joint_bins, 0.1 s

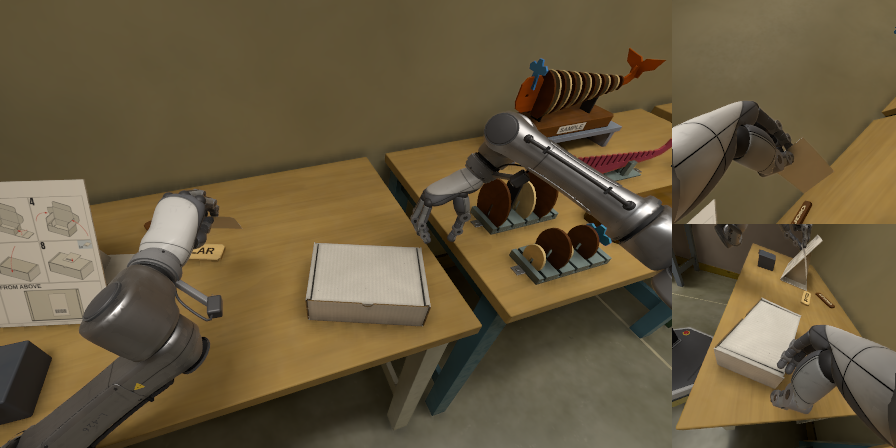R joints 54 47 -42 87 100 -84 -38, 635 -199 131, -23 -5 -97, 8 99 -7, 35, tips 14 25 134, 25 76 135, 7 76 135, -11 77 131. L joints 6 38 -31 138 -32 -62 52, 557 245 241, 76 10 -64, -65 8 -75, 0, tips 18 -46 133, 26 -59 135, 7 -57 135, -11 -47 60. Torso joints 779. Base. Head 2 44. Camera 137 3 641, 72 3 -70, 4 -100 0

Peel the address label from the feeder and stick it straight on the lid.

128 128 128 128 128 128 128 85 128 128 128 128 128 128 128 128 128 128 128 128 138 120 121 121 125 124 127 0 128 128 128 128 128 128 128 128 128 128 128 128 128 128 128 128 128 128
